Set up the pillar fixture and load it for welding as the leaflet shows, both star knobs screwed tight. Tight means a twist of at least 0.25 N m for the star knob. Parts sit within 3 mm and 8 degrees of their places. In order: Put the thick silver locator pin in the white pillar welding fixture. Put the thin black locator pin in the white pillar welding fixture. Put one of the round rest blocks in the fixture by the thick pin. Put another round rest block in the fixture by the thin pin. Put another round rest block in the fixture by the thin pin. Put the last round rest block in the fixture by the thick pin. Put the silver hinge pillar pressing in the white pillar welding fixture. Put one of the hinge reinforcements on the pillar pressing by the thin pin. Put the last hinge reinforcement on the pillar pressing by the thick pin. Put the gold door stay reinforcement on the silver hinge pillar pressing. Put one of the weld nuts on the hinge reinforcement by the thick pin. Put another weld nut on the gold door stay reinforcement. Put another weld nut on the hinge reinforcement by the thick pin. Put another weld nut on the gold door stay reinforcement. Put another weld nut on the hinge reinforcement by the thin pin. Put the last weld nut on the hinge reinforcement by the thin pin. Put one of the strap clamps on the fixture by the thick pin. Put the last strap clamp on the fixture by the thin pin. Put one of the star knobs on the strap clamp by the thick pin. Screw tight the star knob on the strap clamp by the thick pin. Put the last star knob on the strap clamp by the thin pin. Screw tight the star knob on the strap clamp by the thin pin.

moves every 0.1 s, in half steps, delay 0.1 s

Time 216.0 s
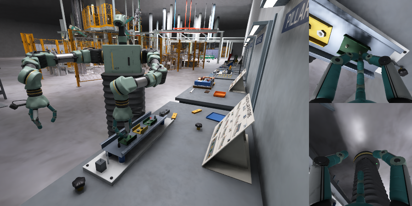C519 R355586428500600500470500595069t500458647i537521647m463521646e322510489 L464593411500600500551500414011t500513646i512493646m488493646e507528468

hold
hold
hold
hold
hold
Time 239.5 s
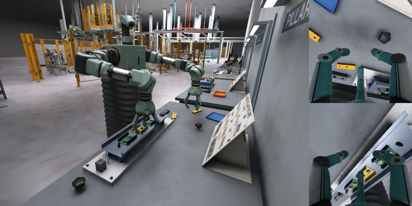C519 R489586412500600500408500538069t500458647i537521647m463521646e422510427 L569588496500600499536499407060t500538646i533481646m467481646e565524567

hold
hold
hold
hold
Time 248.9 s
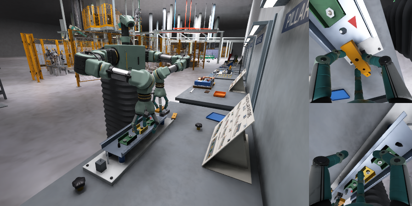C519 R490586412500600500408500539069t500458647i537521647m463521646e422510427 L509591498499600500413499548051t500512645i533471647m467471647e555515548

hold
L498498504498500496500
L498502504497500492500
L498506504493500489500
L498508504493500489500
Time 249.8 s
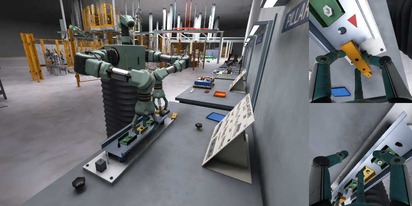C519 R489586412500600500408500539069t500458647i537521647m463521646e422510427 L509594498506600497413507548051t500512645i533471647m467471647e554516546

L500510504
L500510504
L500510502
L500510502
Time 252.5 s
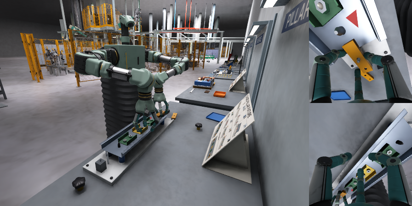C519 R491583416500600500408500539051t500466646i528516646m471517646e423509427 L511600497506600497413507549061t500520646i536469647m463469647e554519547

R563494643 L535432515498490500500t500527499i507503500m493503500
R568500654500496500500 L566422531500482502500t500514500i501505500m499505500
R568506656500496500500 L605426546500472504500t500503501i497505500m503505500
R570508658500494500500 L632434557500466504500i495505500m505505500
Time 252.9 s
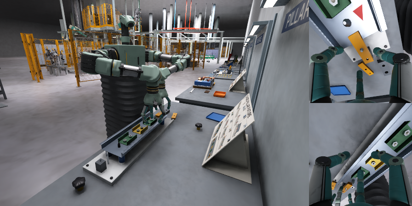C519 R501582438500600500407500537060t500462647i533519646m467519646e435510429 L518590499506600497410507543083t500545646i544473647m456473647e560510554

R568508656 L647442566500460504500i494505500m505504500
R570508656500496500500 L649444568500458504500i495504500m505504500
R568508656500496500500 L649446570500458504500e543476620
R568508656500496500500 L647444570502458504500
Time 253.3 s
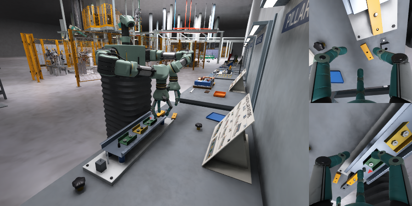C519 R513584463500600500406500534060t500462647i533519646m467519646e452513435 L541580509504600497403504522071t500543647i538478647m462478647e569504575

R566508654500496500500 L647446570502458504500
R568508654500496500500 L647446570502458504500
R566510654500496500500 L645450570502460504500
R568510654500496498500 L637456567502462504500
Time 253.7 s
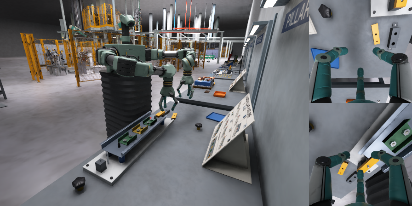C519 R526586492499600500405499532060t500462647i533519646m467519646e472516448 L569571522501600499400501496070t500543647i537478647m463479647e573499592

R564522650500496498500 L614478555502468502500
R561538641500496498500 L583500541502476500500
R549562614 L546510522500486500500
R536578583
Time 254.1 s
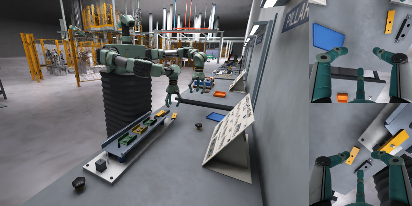C519 R536592516500600499404500530060t500462647i533519646m467519646e488521467 L586569530500600499402500480070t500543647i537478647m463479647e573499599

R518576548500498498500
R506560525
R499538508
R498522502
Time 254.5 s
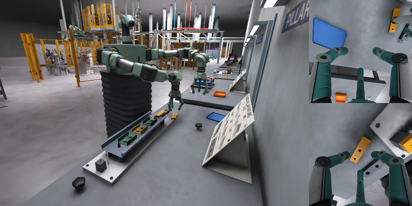C519 R539603522500600499404500529060t500462647i533519646m467519646e490529474 L586570530500600499402500479070t500543647i537479647m463479647e573499599

R498512500
hold
hold
hold
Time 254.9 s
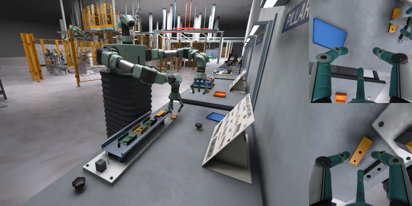C519 R539605522500600499404500529060t500462647i533519646m467519646e490530474 L586570530500600499402500479070t500543647i537478647m463479647e573499599

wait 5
R494498498 L494496498
hold
hold
hold
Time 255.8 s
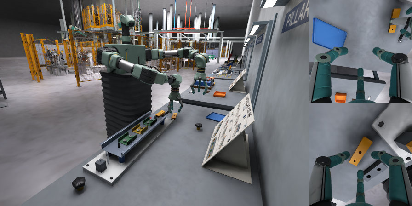C519 R539605522500600499404500529060t500462647i533519646m467519646e490530474 L586570530500600499402500479070t500543647i537479647m463479647e573499599

hold
R494518498502500500500
R492540495
R492556495
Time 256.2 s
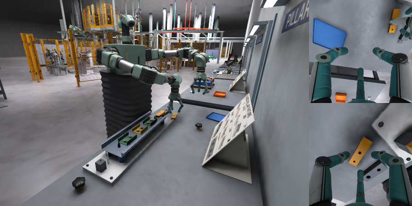C519 R539609521500600500404500529060t500462647i533519646m467519646e489532474 L586570530500600499402500479070t500543647i537479647m463479647e573499599

R494554498
R496536500500500500500
R496518500
L496496500
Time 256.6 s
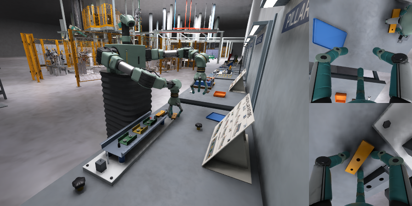C519 R538615521500600500404499529060t500462647i533519646m467519646e488536475 L586570530500600499402500479070t500543647i537478647m463479647e573499599

hold
hold
Rt500510502
Rt500513500
Rt500519496
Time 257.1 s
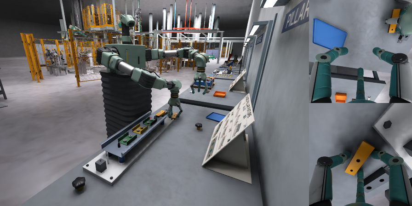C519 R538615521500600500404500529054t500472648i533519646m467519646e488537475 L586570530500600499402500479070t500543647i537479647m463479647e573499599

Rt500522492
Rt500521491
Rt500520492i500498500
Rt500518492
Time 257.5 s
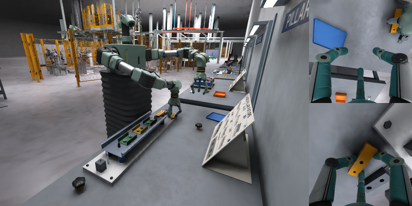C519 R538616521500600500404500529050t500483644i533524647m467524647e488537475 L586570530500600499402500479070t500543647i537479647m463479647e573499599

Rt500516493m501494500
Rt500514494i499492500m501492500
hold
hold
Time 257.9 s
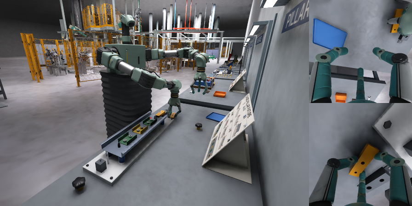C519 R538615521500600500404499529050t500485645i533526647m467526647e488537476 L586570530500600499402500479070t500543647i537479647m463479647e573499599

hold
R496472500
R496442498500502500500e503474484
R491396487500508500500
R480368472500518500500
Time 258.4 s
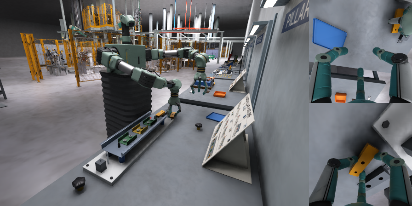C519 R538611521500600500404499529050t500485645i533526647m467526647e489533473 L586570530500600499402500479070t500543647i537478647m463479647e573499599

R460356445500538500500 L496496500
R443368415500558500500
R425402388500576500500
R412438371500588500500
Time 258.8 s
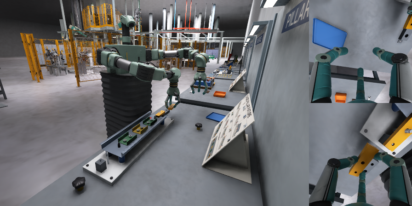C519 R532589512500600500413500550050t500485645i533526647m467526647e482521459 L586570530500600499402500479070t500543647i537478647m463479647e573499599

R407468362500594500500
R405486360500596502500
R405494362502598502500
R403496362500598502500
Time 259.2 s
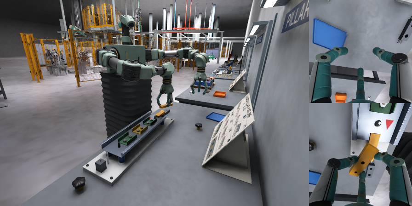C519 R516584486500600501456500590050t500485645i533526647m467526647e461522441 L586570530500600499402500479070t500543647i537479647m463479647e573499599

R403496364500598500500
R403496364500596500500
R405496364500596500500
R404496366500596502500
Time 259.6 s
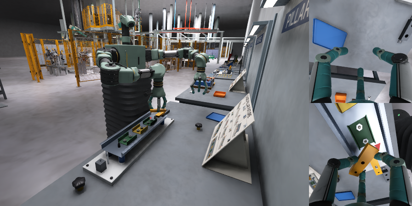C519 R500584463501600501511499599050t500485645i533526647m467526647e437524431 L586570530500600499402500479070t500543647i537479647m463479647e573499599

R404496366500596502500
R404496368500596502500
R404496368500596500500
R406496368498596500500
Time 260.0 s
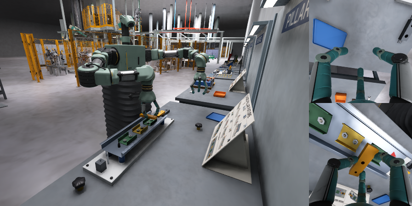C519 R485584441500600501562499579050t500485645i533526647m467526647e415524428 L586570529500600499402500479070t500543647i537479647m463479647e573499599

R408496368498598500500
R408496370498598500500
R410494370500598500500
R410494370500596500500
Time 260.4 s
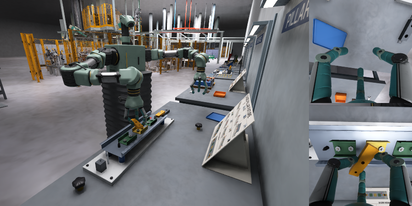C519 R470584419501600500594499534050t500485645i533526647m467526647e399523429 L586570529500600499402500479070t500543647i537478647m463479647e573499599

R410496370500596500500
R412500373500594502500
R417508381498590502500
R426516394498580502500
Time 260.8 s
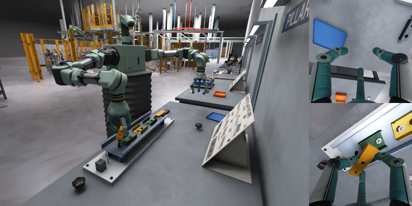C519 R456585397500600501598500480050t500485645i533526647m467526647e393522430 L585570529500600499402500479070t500543647i537479647m463479647e573499599

R444522421498560500500
R462526449498540500500
R482520476498522500500
R493516491
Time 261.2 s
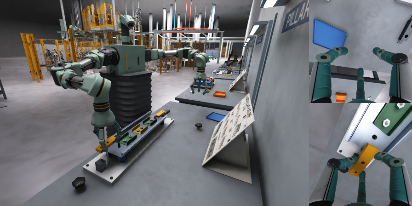C519 R448589386500600500589500454050t500485645i533526647m467526647e393524431 L585570529500600499402500479070t500543647i537479647m463479647e573499599

hold
hold
R500496504
hold
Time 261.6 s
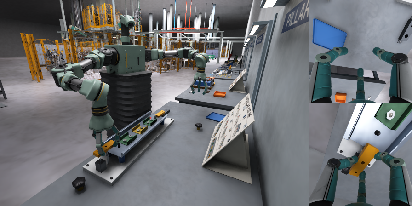C519 R448591385500600500588500452050t500485645i533526647m467526647e393525431 L586570529500600499402500479070t500543647i537479647m463479647e573499599

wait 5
R502494506
hold
hold
hold
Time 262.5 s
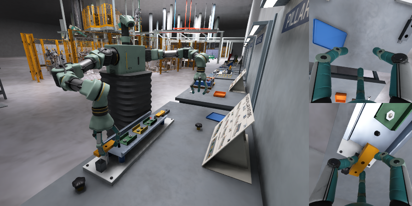C519 R448591386500600500588500452050t500485645i533526647m467526647e393525431 L586570529500600499402500479070t500543647i537479647m463479647e573499599

R500494504
R500498506498500494500
R500502506495500490500
R500506506493500487500
R500506506493500487500
R500508506
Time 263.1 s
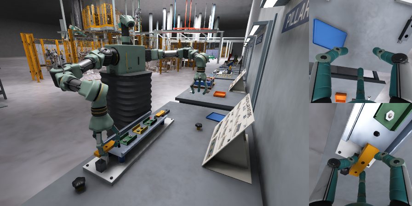C519 R448593386506600497587493452050t500485645i533526647m467526647e389526432 L585570529500600499402500479070t500543647i537479647m463479647e573499599

R500508504
R500508504
R500508504
R500510504
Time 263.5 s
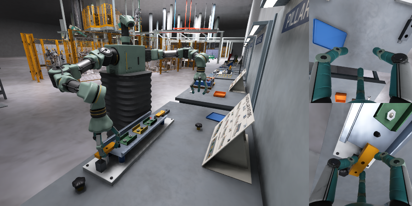C519 R448594386508600496587491452050t500485645i533526647m467526647e388526432 L586570529500600499402500479070t500543647i537478647m463479647e573499599

R500494502
R500494504
hold
hold
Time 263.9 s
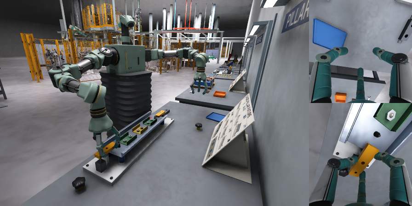C519 R448594386508600496587491452050t500485645i533526647m467526647e389526432 L586570529500600499402500479070t500543647i537478647m463479647e573499599

hold
hold
hold
R498492502
R498490500502498498500
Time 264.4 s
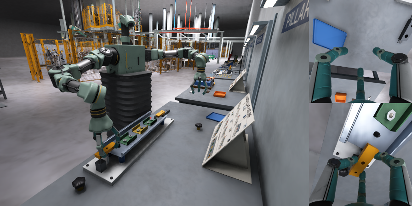C519 R448594386508600496587491452050t500485645i533526647m467526647e388526432 L586570529500600499402500479070t500543647i537479647m463479647e573499599

R498492500
R498498502
R500504504
R500508504
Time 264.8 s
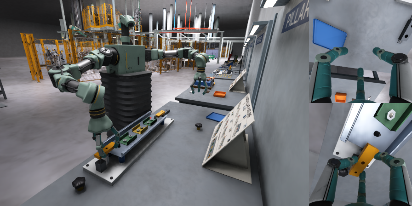C519 R448595386508600497588491453050t500485645i533526647m467526647e389526432 L586570529500600499402500479070t500543647i537479647m463479647e573499599

R500508502
R500510502
R500510504
R500510504
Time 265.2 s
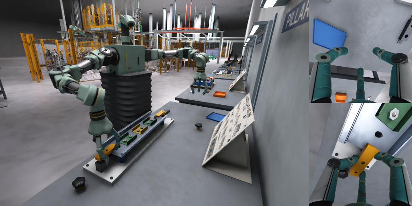C519 R448597386508600497588491453050t500485645i533526647m467526647e389527432 L586570529500600499402500479070t500543647i537479647m463479647e573499599

R498508504
R498508504
R500510504
R500510504
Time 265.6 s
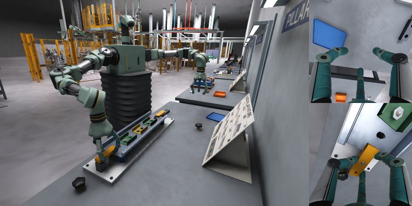C519 R448600386508600497588491453050t500485645i533526647m467526647e389529433 L586570529500600499402500479070t500543647i537479647m463479647e573499599

hold
R500500504
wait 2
R504500500t500508496i499496500m501496500
R506500498t500501499i500499500m500499500
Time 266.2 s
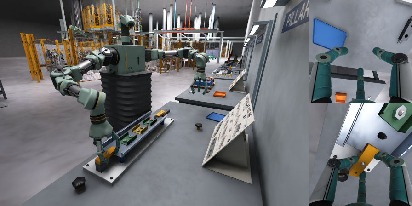C519 R448600386509600497588491452050t500485645i533526647m467526647e390529433 L586570529500600499402500479070t500543647i537479647m463479647e573499599

R510500497t500499500i501501500m499501500
R510500497t500498500i503501500m497501500
R512498497t500497500i504502500m496502500
R510494497t500493500i507502500m494502500
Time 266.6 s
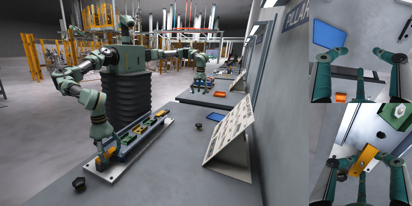C519 R449601385508600497587491452057t500480646i535528647m465527647e392530432 L585570529500600499402500479070t500543647i537479647m463479647e573499599

R508480499t500478500i512502500m491501500
R502458502t500474499i508499499m494498499
R491432507502500504500t500482500i502497499m498497499
R483414513503500510500t500496501i497496500m502496500
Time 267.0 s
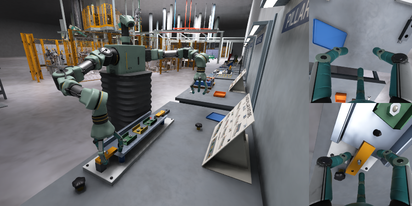C519 R450596385508600497588492452082t500454646i544527647m458526646e392528432 L586570529500600499402500479070t500543647i537478647m463479647e573499599

R483416513505500512500t500503501i495496500m504496500
R491428509505500514500i494496500m505496500
R498454504i495496500
hold
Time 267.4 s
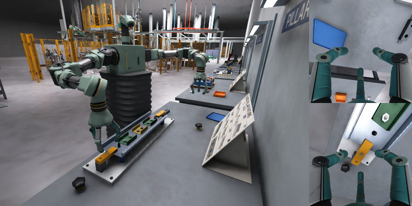C519 R448585386502600500588498452073t500457647i539523647m462522647e392522430 L585570529500600499402500479070t500543647i537479647m463479647e573499599

hold
hold
R498496504
hold
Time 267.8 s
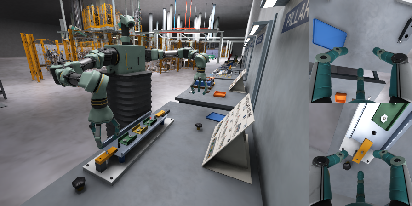C519 R448583386500600500588500452070t500457647i537521647m463522646e393521430 L586570529500600499402500479070t500543647i537479647m463479647e573499599

hold
B500499500
B501493500
B503480501
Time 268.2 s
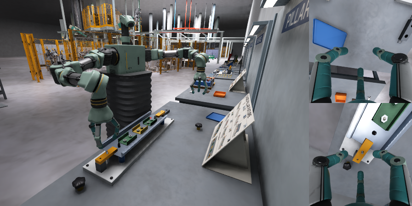C519 R448583386500600500588500452070t500457647i537521647m463522646e392521430 L586570529500600499402500479070t500543647i537478647m463479647e573499598

B505466501
B507454502
B508447501
B508444501
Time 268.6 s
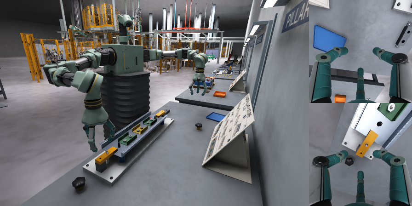C519 R440583371500600500588500453070t500457647i537521647m463522646e385521415 L577570515500600499402500479070t500543647i537479647m463479647e564499584

B508446501
B507453502
B505465502
B503480501
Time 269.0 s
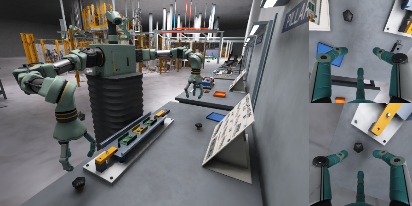C519 R431584355501600501588500453069t500457647i537521647m463522646e375521398 L567569499500600500402500479070t500543647i537479647m463479647e554499569

hold
hold
hold
hold
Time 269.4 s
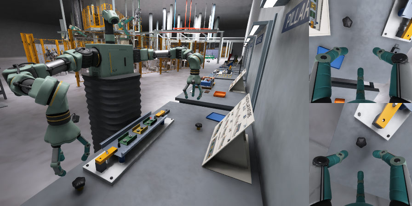C519 R431583354500600500588500453069t500457647i537521647m463522646e374521397 L567570499500600499402499478070t500543647i537479647m463479647e554500568

hold
hold
hold
hold
